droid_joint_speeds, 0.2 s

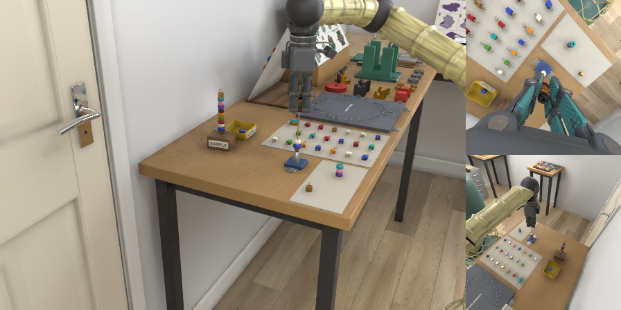R joints 118 49 83 111 113 97 -117, 648 -186 173, 0 0 -100, 1 100 0, 16. Torso joints 432. Base. Camera 740 942 569, 6 -90 -43, -100 -6 -1

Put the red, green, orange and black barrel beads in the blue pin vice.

[-0.04, 0.02, -0.03, 0.05, -0.05, -0.06, 0.01, 0.90, -0.001, 0.000, 0.000, 0.00]
